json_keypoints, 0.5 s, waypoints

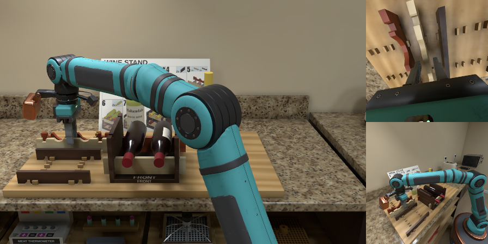R 705 484 967, 0 0 -100, -98 18 0, 32. Camera -464 342 1450, 92 -17 -36, -19 -98 0
{"arm": {"points": [705.6, 484.1, 1086.6, 730.6, 479.4, 966.6, 680.0, 488.9, 966.7]}}

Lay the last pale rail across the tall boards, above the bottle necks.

{"arm": {"points": [705.0, 484.4, 1066.7, 717.1, 482.2, 946.7, 693.9, 486.7, 946.6]}}
